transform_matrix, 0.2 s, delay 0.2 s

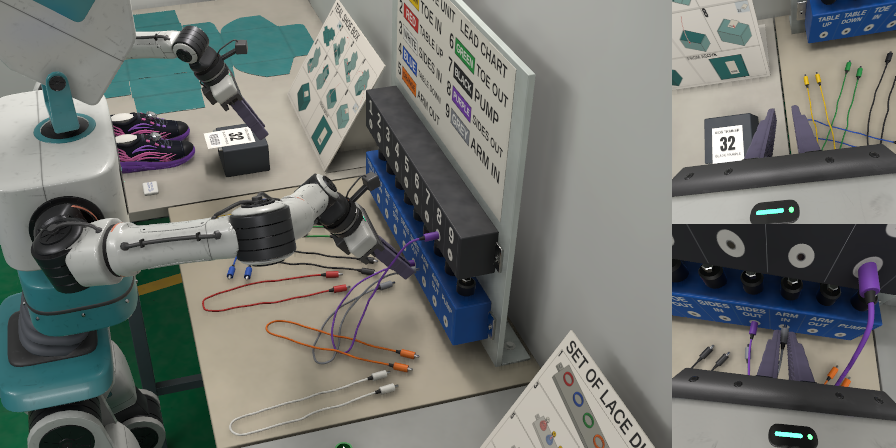R 631 -132 956, 64 -2 -77, -2 -100 0, 13. L 464 361 1021, 50 -1 -86, -2 -100 0, 27. Base. Camera 144 -1413 2047, 22 78 -58, 96 -28 -2
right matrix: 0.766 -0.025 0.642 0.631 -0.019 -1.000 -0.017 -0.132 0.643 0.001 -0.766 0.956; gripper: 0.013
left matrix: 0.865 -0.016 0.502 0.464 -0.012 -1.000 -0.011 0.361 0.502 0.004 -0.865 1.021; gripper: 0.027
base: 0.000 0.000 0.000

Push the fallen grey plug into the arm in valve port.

right matrix: 0.765 -0.024 0.644 0.631 -0.019 -1.000 -0.015 -0.132 0.644 -0.001 -0.765 0.923; gripper: 0.000
left matrix: 0.864 -0.017 0.502 0.464 -0.012 -1.000 -0.012 0.361 0.503 0.004 -0.865 1.021
